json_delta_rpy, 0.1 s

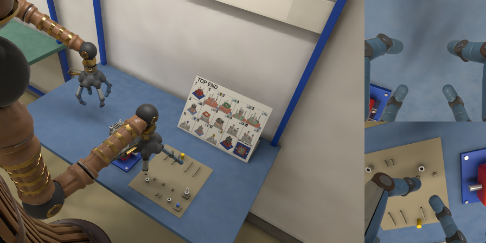R 480 -122 133, 0 1 -100, 61 80 1, 27, tips 0 -23 178, 143 0 160, 0 23 178, -146 0 158. L 499 396 115, 0 0 -100, -1 100 0, 101, tips 0 60 179, 61 0 179, 0 -60 179, -60 0 179. Base. Camera 72 -745 1108, 49 52 -69, 78 -62 9

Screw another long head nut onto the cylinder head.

{"right": {"position": {"x": -0.6, "y": -1.6, "z": -13.9}, "rotation": {"roll": -0.1, "pitch": 0.1, "yaw": 0.9}}}
